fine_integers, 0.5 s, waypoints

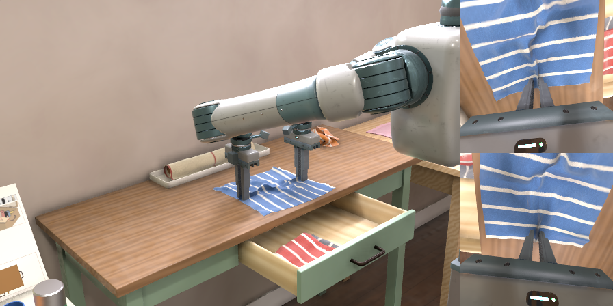R 633 -123 874, 0 0 -100, 100 -1 0, 14. L 660 127 874, 0 0 -100, -99 10 0, 14. Base. Camera -589 1182 1622, 73 -59 -34, -64 -77 -4
63332,-12275,87360,22337,22019,-13,1391,65952,12709,87363,21041,-23297,22,1375,0,0,0

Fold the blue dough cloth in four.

63318,-12356,87055,22443,22079,26,791,65916,12764,87056,21097,-23273,-12,544,48,1,0
